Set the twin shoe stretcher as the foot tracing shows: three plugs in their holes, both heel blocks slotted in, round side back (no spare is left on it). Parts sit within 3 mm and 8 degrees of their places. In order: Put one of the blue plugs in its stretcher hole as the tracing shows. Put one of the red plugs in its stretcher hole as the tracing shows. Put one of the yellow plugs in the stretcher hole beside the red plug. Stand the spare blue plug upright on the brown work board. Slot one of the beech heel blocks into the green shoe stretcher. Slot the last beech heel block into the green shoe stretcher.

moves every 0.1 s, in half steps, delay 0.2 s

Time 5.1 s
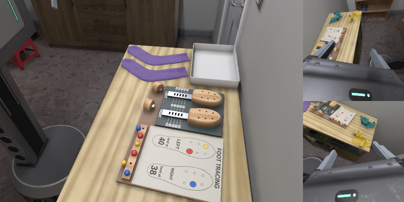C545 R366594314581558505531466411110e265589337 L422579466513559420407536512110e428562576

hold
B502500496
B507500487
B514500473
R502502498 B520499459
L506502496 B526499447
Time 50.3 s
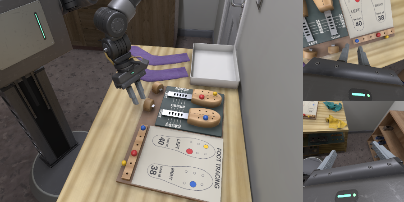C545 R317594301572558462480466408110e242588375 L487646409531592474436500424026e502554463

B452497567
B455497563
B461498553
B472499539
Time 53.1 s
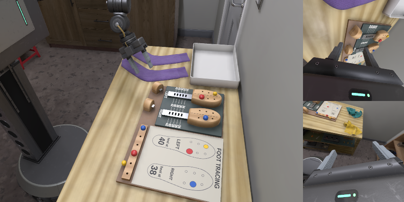C545 R336594310580558485507466406110e243588357 L492653459544580461588452500062e465578545

L538524494444428537500e492550530
L534528496448434537500
L528534496454444531500
L520532498470464522500
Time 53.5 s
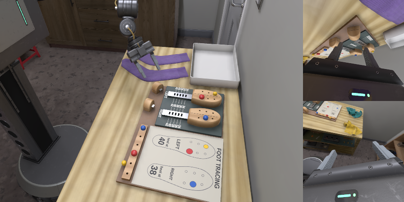C545 R336594310580558485507466406110e243588357 L499657458546576454584480550062e464585550

L508526498
L502514498
hold
L500502500
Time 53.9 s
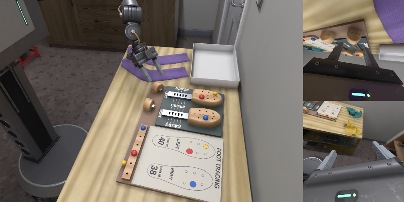C545 R336594310580558485507466406110e243588357 L502663457547573451572500569062e462594553

L500502500
hold
hold
hold
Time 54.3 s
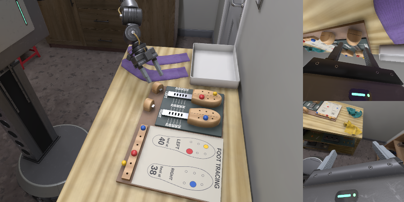C545 R336594310580558485507466406110e243588357 L502663457547573451573500569062e462595553

L500508496
L502520492
L508540486500502500500
L512552482
L510550486e500528482
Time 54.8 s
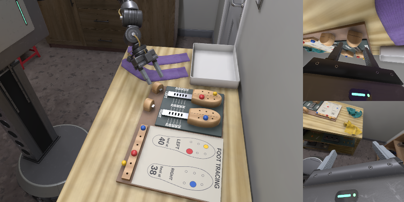C545 R336594310580558485507466406110e243588357 L503667456547573450573500568062e462597551

L508538490e500520486
L506524494e500512492
L502516496e500508492
L502508498
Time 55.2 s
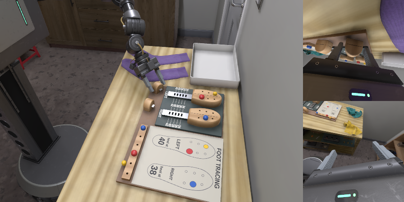C545 R336594310580558485507466406110e243588357 L505675454547573450573500568062e462601548

hold
hold
L498500500500500500460
L498500500500500500460
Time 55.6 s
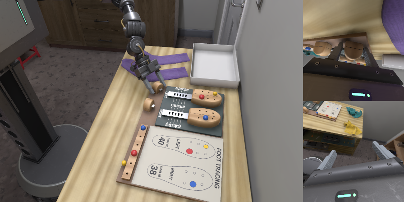C545 R336594310580558485507466406110e243588357 L505676453547573450573500568062e462602547

L500500500500500500460
L500500500500500500460
L500498500500500500490
L500498500500500500490
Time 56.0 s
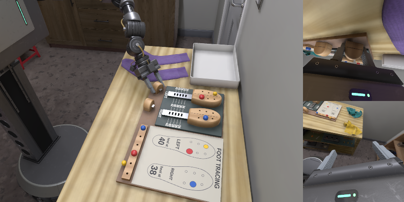C545 R336594310580558485507466406110e243588357 L505676453547573450573500568047e462602547

L500498500500500500490
L500500500
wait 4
L502490500
L502478498500502500500
L506462498506508492500
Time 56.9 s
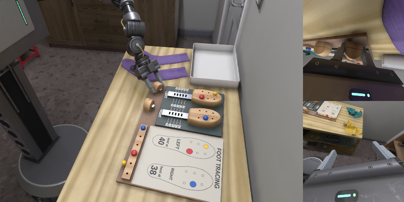C545 R336594310580558485507466406110e243588357 L505676453547573450573500568047e462602547

L508452496516518482500
L512450494532536466500
L512456494547552455500e516438470
L516464492557560449500
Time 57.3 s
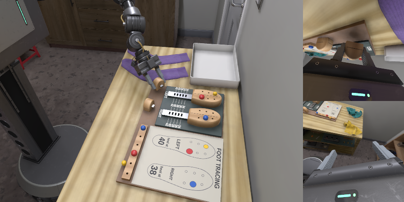C545 R336594310580558485507466406110e243588357 L506669453548573451578489561047e463598547

L522466490561562449500
L526470486563562451500
L530476486563562453500
L530482482565562455500e505450436
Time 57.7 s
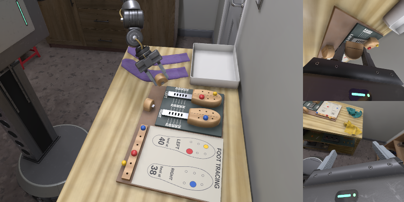C545 R336594310580558485507466406110e243588357 L510661451555573460581442507047e467584537

L534488480567562455500e503454430
L534492480569562457500e501456424
L534498480569562459500e497460422
L536500480570562463500e497482430
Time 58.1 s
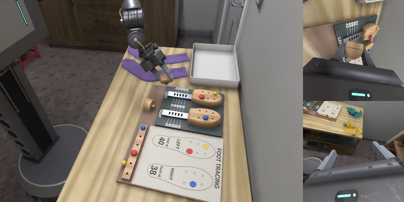C545 R336594310580558485507466406110e243588357 L517658447561572468552432448047e468576524

L534504480570560465500e497504440
L534508482572560467500e497518448
L530516484572560467500e495518448
L526526486566552473500e495528450
